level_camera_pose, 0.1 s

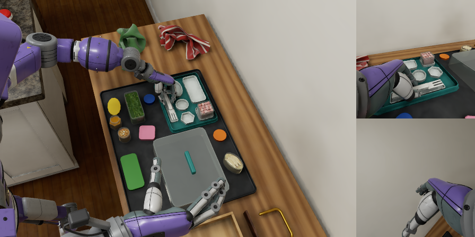R 36 520 208, 37 13 92, 93 -7 -37, 96, tips 15 -12 123, 21 106 124, 4 106 125, -13 107 122. L -1 1008 704, 17 87 -46, -93 0 -36, 5, tips 17 -34 124, 16 -61 125, 7 -45 62, -11 -43 56. Base. Camera 1897, 3 85 53, 100 -4 0
R509630302537513592593493463096t500500500i500500500m500500500r500500500 L500752426517587454407500464005t500500500i500500500m500500500r500500500 B500500500

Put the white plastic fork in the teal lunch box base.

L500752426517587454407499464006t500502500i500498500r500501500
